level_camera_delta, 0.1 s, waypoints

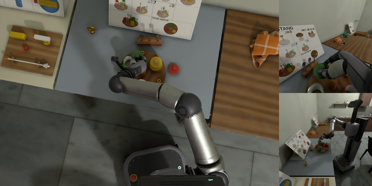R -12 1227 406, -11 70 71, 99 0 14, 3, tips 13 29 104, 13 50 105, 6 38 53, -8 36 47. Base. Camera 1411, 0 98 20, 100 0 0

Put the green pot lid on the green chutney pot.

R463524500500497500497t502514495i502487495m500500500r500499501 B500499500
